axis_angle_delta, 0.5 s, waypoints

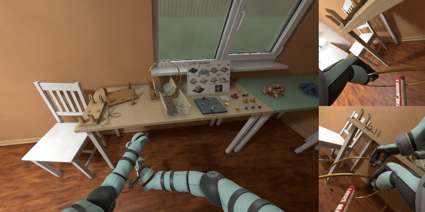R 453 139 642, 21 28 -94, 92 28 29, 0, tips 11 48 99, 17 35 102, 3 37 104. L 541 177 653, 0 -8 -100, -34 -94 7, 0, tips 10 -43 102, 18 -40 104, 3 -44 106. Base. Head 0 32. Camera 156 1 1367, 77 0 -64, 0 -100 0

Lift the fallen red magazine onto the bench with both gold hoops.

right position: 0.0 0.0 1.3; gripper: 0.0; thumb: 0.5 1.2 -0.7; index: -0.1 -1.0 -0.6; middle: 0.2 -0.7 -0.4
left position: -0.1 0.1 1.3; rotation: 0.15 0.98 -0.14 0.4; thumb: 0.0 -1.0 -0.4; index: -0.1 0.5 -0.3; middle: 0.1 0.7 -0.4
base: 0.1 -0.1 0.0
head: 0.1 0.1
